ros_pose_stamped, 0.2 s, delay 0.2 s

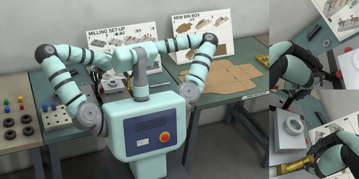R 473 -85 126, 0 0 -100, 74 68 0, 8, tips 12 29 104, 20 51 105, 6 48 104. L 472 90 126, 0 -1 -100, -92 -38 0, 7, tips 13 -29 104, 20 -46 104, 5 -51 105. Base. Camera -892 449 1135, 74 -31 -60, -36 -93 4
right_pose: {position: {x: 0.4728, y: -0.0852, z: 0.1264}, orientation: {x: 0.403, y: 0.915, z: 0.000, w: 0.001}}
right_gripper: {position: 0.0085}
right_thumb: {thumb_x: 0.0123, thumb_y: 0.0287, thumb_z: 0.1036}
right_index: {index_x: 0.0196, index_y: 0.0514, index_z: 0.1047}
right_middle: {middle_x: 0.0056, middle_y: 0.0481, middle_z: 0.1035}
left_pose: {position: {x: 0.4720, y: 0.0902, z: 0.1265}, orientation: {x: 0.832, y: -0.555, z: 0.002, w: 0.003}}
left_gripper: {position: 0.0065}
left_thumb: {thumb_x: 0.0135, thumb_y: -0.0292, thumb_z: 0.1039}
left_index: {index_x: 0.0196, index_y: -0.0457, index_z: 0.1042}
left_middle: {middle_x: 0.0055, middle_y: -0.0509, middle_z: 0.1051}
base: {forward: 0.0000, left: 0.0000, turn_left: 0.000}

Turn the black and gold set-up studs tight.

right_pose: {position: {x: 0.4720, y: -0.0839, z: 0.1267}, orientation: {x: 0.738, y: 0.675, z: 0.001, w: -0.002}}
right_gripper: {position: 0.0000}
right_thumb: {thumb_x: 0.0144, thumb_y: 0.0387, thumb_z: 0.1009}
right_index: {index_x: 0.0187, index_y: 0.0450, index_z: 0.1037}
right_middle: {middle_x: 0.0054, middle_y: 0.0449, middle_z: 0.1025}
left_pose: {position: {x: 0.4712, y: 0.0912, z: 0.1258}, orientation: {x: 0.533, y: -0.846, z: -0.002, w: 0.002}}
left_gripper: {position: 0.0000}
left_thumb: {thumb_x: 0.0129, thumb_y: -0.0381, thumb_z: 0.1009}
left_index: {index_x: 0.0188, index_y: -0.0427, index_z: 0.1035}
left_middle: {middle_x: 0.0044, middle_y: -0.0437, middle_z: 0.1029}
base: {forward: 0.0002, left: 0.0000, turn_left: 0.000}
